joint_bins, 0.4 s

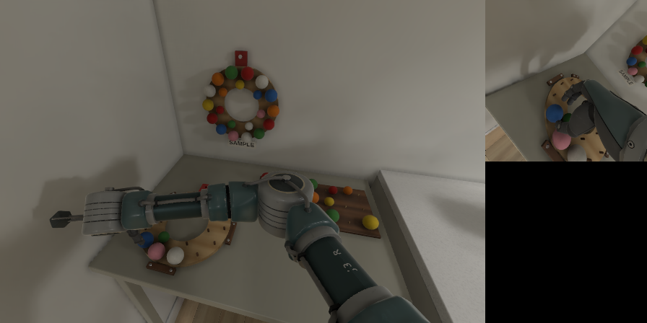R joints 82 -4 -90 86 44 -90 91, 525 211 71, 1 0 -100, 100 -1 1, 43, tips 15 18 125, 24 76 126, 6 75 126, -10 41 62, -22 40 57. Torso joints 670. Base. Head -7 36. Camera 141 -11 558, 81 -11 -58, -13 -99 0

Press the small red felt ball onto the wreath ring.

131 168 136 161 132 123 123 110 128 128 128 128 128 128 128 128 128 128 128 130 127 128 129 128 128 128 128 128 128
